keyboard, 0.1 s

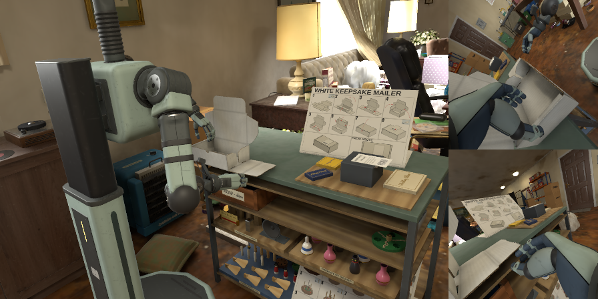R 9 544 1158, 36 33 87, 93 -9 -36, 10, tips 12 28 105, 18 51 106, 4 51 105, -11 51 103. L -134 471 1442, 5 100 6, -75 0 66, 58, tips 12 -4 104, 18 -75 105, 4 -75 105, -10 -75 102. Base. Camera 1283, -3 35 94, 100 9 0

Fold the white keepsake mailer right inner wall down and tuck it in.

L> d14 f7 s7 k1 q2 j1
